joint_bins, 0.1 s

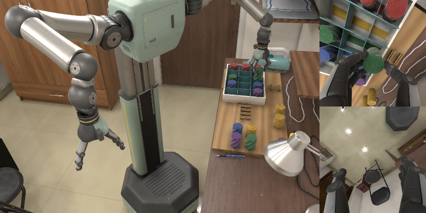R joints -12 119 3 105 -72 24 23, 420 -523 1188, 0 0 -100, 0 100 0, 126, tips 0 -75 145, 23 74 147, 0 74 147, -23 74 147. L joints 88 103 -124 92 -54 -1 -45, 239 653 910, 1 1 -100, 56 83 1, 44, tips 0 33 145, 23 -19 147, 0 -29 147, -23 -18 147. Torso joints 887. Base. Camera 1081 -757 1880, -63 47 -61, 64 76 -7

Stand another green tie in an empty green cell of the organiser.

128 128 128 128 128 128 128 255 128 128 128 128 128 128 128 128 128 128 128 128 126 123 122 125 136 130 130 59 128 128 128 128 128 128 128 128 128 128 128 128 128 128 128 128
